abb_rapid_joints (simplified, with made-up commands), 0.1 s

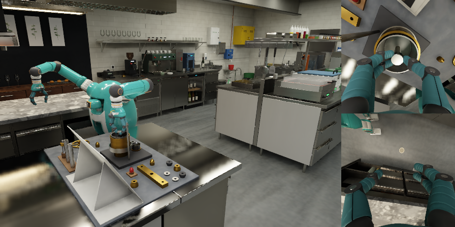R joints 140 85 -121 105 121 -85 36, 403 -322 219, 1 0 -100, 100 1 1, 67, tips 0 -43 145, 12 42 146, -12 41 147. L joints 115 98 -108 76 -71 92 -77, 410 568 178, -1 1 -100, 26 -97 -1, 17, tips 0 18 145, 12 -16 146, -12 -17 146. Torso joints 486. Base. Camera 1224 1489 658, -78 -54 -30, -57 82 0
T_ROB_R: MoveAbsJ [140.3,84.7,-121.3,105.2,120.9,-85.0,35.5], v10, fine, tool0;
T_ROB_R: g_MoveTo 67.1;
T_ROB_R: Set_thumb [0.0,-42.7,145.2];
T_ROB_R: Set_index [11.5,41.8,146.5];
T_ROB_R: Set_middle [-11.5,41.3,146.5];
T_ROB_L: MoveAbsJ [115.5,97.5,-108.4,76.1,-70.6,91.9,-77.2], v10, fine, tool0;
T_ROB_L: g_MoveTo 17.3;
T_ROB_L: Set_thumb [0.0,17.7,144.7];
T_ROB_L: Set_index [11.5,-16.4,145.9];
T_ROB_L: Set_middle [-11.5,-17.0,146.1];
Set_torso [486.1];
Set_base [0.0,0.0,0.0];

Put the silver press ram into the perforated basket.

T_ROB_R: MoveAbsJ [140.4,84.7,-121.3,105.2,120.9,-85.1,35.6], v10, fine, tool0;
T_ROB_R: g_MoveTo 67.5;
T_ROB_R: Set_thumb [0.0,-42.6,145.2];
T_ROB_R: Set_index [11.5,41.7,146.5];
T_ROB_R: Set_middle [-11.5,41.7,146.5];
T_ROB_L: MoveAbsJ [115.3,97.5,-108.4,76.1,-70.5,91.7,-77.2], v20, fine, tool0;
T_ROB_L: g_MoveTo 3.8;
T_ROB_L: Set_thumb [0.0,18.7,144.7];
T_ROB_L: Set_index [11.5,-15.4,145.9];
T_ROB_L: Set_middle [-11.5,-16.0,146.1];
Set_base [0.1,0.0,0.0];
